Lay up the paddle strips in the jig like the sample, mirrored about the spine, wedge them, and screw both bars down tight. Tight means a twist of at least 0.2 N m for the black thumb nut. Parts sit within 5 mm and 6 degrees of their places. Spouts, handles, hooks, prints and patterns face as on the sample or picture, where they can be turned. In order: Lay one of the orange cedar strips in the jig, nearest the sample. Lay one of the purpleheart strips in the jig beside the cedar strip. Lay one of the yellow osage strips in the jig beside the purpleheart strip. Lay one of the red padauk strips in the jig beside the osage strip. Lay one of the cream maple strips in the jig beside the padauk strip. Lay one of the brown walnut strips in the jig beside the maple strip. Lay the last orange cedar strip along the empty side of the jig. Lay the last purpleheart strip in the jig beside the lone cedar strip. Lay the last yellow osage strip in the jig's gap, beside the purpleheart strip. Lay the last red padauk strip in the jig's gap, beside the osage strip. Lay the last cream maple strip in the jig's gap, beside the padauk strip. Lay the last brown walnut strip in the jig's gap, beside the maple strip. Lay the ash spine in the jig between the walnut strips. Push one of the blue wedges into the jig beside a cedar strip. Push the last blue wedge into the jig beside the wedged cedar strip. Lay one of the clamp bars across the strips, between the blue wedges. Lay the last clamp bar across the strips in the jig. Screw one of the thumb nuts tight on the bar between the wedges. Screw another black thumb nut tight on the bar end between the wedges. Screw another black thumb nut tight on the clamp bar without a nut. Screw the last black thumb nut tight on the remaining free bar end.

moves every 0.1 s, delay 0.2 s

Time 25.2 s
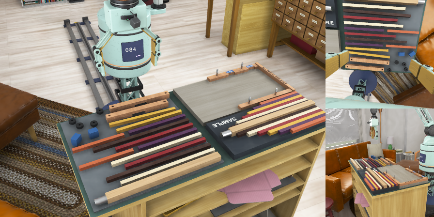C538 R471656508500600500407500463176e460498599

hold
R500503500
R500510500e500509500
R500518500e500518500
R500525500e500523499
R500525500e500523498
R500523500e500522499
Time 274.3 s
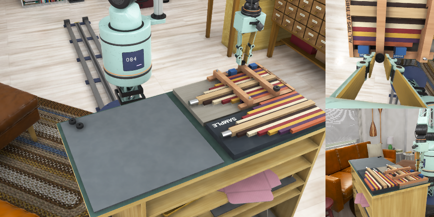C538 R600710621500600501406500465028e545524646

hold
hold
hold
R500500500500501500512
hold
hold
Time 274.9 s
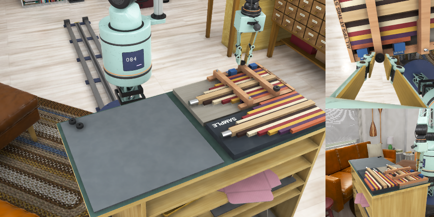C538 R600710621500600501401500484028e545524646

hold
hold
hold
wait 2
R498489499
R494479497
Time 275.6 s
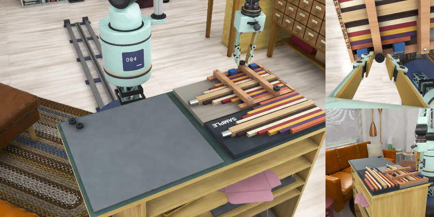C538 R600710621500600501401500485041e545524646

R479479489500497500500
R464489481500493500500
R453495475500491500500
R450498474500491501500
R449500473500490501500
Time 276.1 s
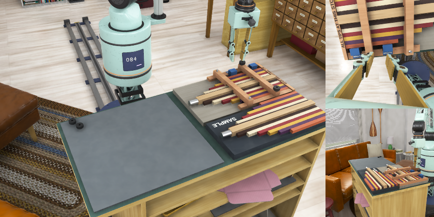C538 R589702615501600501402501478041e536518645

R449500473499490502500
R448500473499491502500
R449501474499491502500
R448500473499490502500
R448499474499490502500
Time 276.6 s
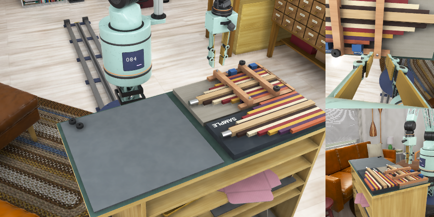C538 R562702602501600501408502462041e520513635

R448500473499491502500
R449501473499491502500
R449501473499491503500
R449501473499490503500
R448500473499490502500
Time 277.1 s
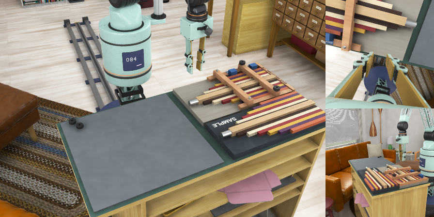C538 R535702588502600501416502446041e504510625

R448500473498491502500
R448500473498491503500
R449500474499490503500
R448500473499490503500
R448501473499491503500
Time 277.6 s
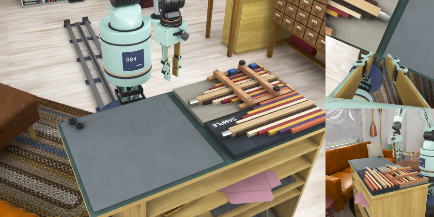C538 R507702574502600501427502431041e487509615

R448501473499491503500
R448501473499491502500
R448500473498491502500
R448500472498490503500
R448500473499490503500
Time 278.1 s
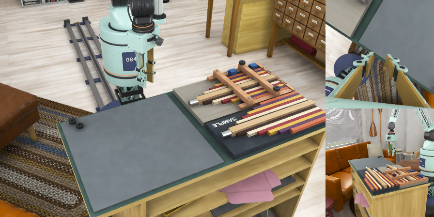C538 R480702560502600501440502420041e469509607

R449501473499491503500
R448501472499491503500
R449500473499491503500
R448500473499490502500
R448500473499490502500
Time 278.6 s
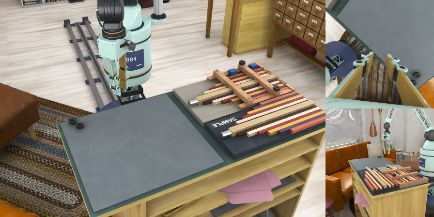C538 R452702546502600501456502410041e452512600

R448501472499491502500
R449501472499491503500
R448503472498491503500
R449508473499490502500
R453519475499490502500
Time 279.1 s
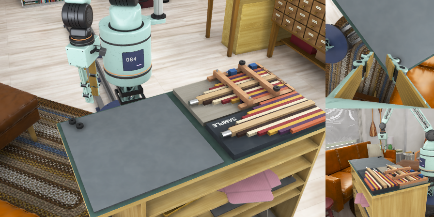C538 R425702532502600501472501404041e435517594

R461530479499491502500
R476532487498493502500
R490527494498496502500
R498515498498498503500
hold
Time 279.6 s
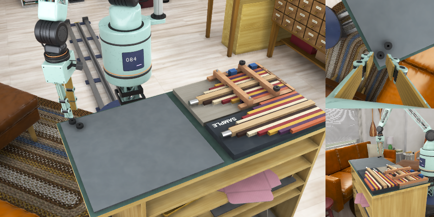C538 R405714522502600501488501401041e421528583

R500500500
hold
R501501500500500500500
hold
R500505500
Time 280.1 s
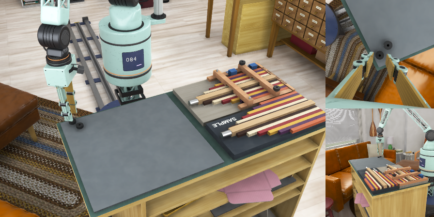C538 R405716522500600500489500401041e421530581

R501513500
R501518500
R501516500
R500511500500500500479
R500505500
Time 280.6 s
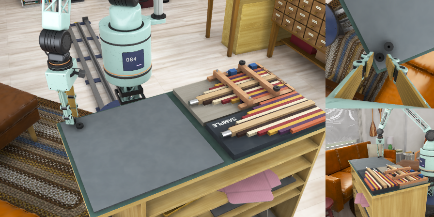C538 R406722522500600500489500401041e421533578

R500501500
R500500500
hold
hold
hold
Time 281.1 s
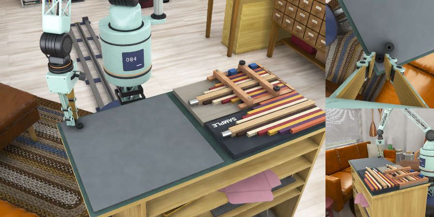C538 R406724522500600500489500401028e420535576

hold
R501488500
R503475502500497500500
R512463507500491500500
R522464512501484500500
R534470519501481500500
R540481523501481500500
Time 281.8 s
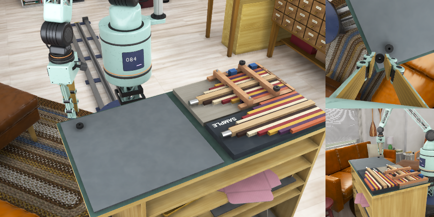C538 R409713524500600499498499400028e423529582

R544491524501480499500
R546496525502480499500
R546499526502481499500
R546500526501481498500
R546501526501480498500
